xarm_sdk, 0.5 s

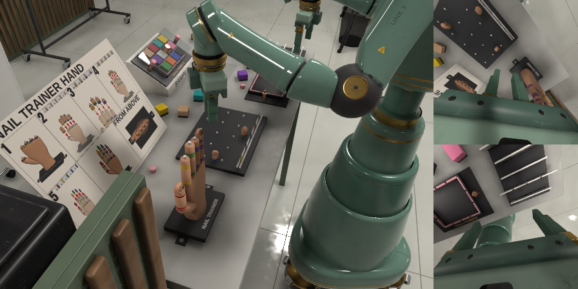R 366 -189 107, 0 0 -100, 0 -100 0, 110. L 379 443 199, -1 -1 -100, -67 74 0, 26. Base. Camera 46 1017 693, 36 -65 -67, -87 -49 1
right.set_servo_cartesian([365.8, -188.5, 107.1, 180.0, 0.0, 0.0])
right.set_gripper_position(850)
left.set_servo_cartesian([378.8, 443.3, 198.7, 179.9, -0.8, -137.6])
left.set_gripper_position(199)
base.move(0.0, 0.0, 0.0)

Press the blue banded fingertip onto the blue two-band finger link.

right.set_servo_cartesian([365.8, -188.8, 106.8, 180.0, 0.0, 0.0])
left.set_servo_cartesian([390.8, 401.9, 102.8, 180.1, -0.2, -162.7])
base.move(0.1, -0.2, 0.0)
